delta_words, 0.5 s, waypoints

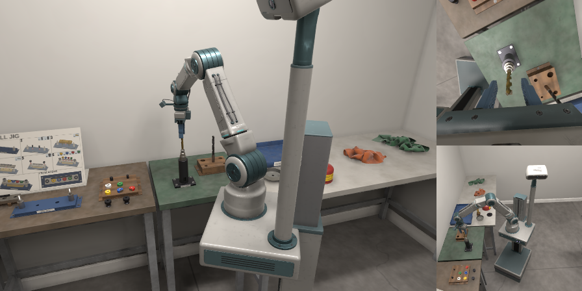R -172 526 1368, 0 100 0, 2 0 100, 45. Base. Camera 801, 0 39 92, 100 -1 0

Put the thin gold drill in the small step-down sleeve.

R up 39 tipaway 0 B500500500
